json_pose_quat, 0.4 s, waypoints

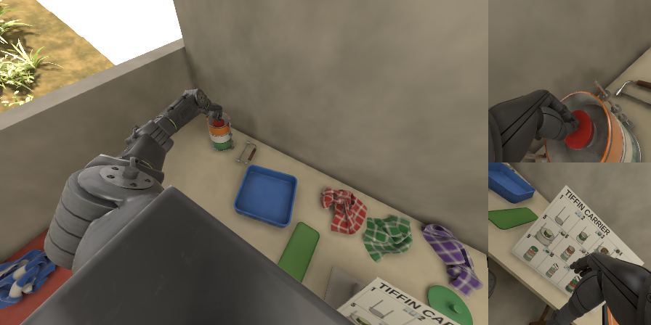R 60 -400 988, 0 0 -100, 100 0 0, 81, tips 13 -10 103, 18 89 104, 3 90 105, -11 90 102, -24 88 86. L 580 535 972, 0 0 -100, -100 2 0, 0, tips 13 -39 103, 19 -41 105, 7 -40 104, -8 -34 51, -17 -34 46. Base. Head 35 55. Camera 111 41 1543, 47 33 -82, 57 -82 0
{"right": {"position": [0.060, -0.400, 0.988], "rotation": [0.001, -0.707, -0.707, 0.001], "gripper": 0.081, "thumb": [0.013, -0.010, 0.103], "index": [0.018, 0.089, 0.104], "middle": [0.003, 0.090, 0.105], "ring": [-0.011, 0.090, 0.102], "little": [-0.024, 0.088, 0.086]}, "left": {"position": [0.580, 0.535, 0.972], "rotation": [0.001, -0.700, 0.715, -0.001], "gripper": 0.000, "thumb": [0.013, -0.039, 0.103], "index": [0.019, -0.041, 0.105], "middle": [0.007, -0.040, 0.104], "ring": [-0.008, -0.034, 0.051], "little": [-0.017, -0.034, 0.046]}, "base": [0.000, 0.000, 0.000], "head": [0.610, 0.960]}

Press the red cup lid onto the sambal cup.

{"left": {"position": [0.580, 0.534, 0.968], "thumb": [0.012, -0.036, 0.102], "index": [0.020, -0.041, 0.105], "middle": [0.004, -0.043, 0.105], "ring": [-0.008, -0.034, 0.049], "little": [-0.017, -0.033, 0.045]}}
